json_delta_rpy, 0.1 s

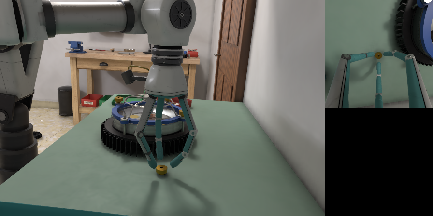R 591 -409 32, 0 1 -100, 70 71 0, 33, tips 0 -23 199, 20 11 199, -20 12 199. Base. Camera 612 -910 294, -5 96 -28, 100 7 4

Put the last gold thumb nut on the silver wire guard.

{"arm": {"position": {"x": -0.2, "y": 0.4, "z": -3.2}}}
